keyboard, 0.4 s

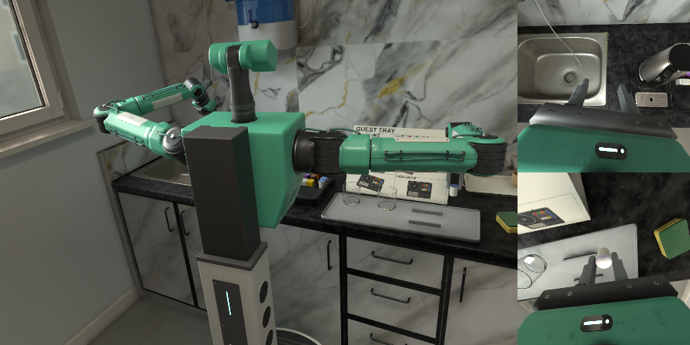R 666 683 1310, 1 100 0, 87 -1 -49, 29. L -257 459 1776, 24 81 53, 79 15 -59, 56. Base. Camera 804, -4 39 92, 99 10 0

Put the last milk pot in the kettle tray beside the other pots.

R> a82 r8 w48 x3
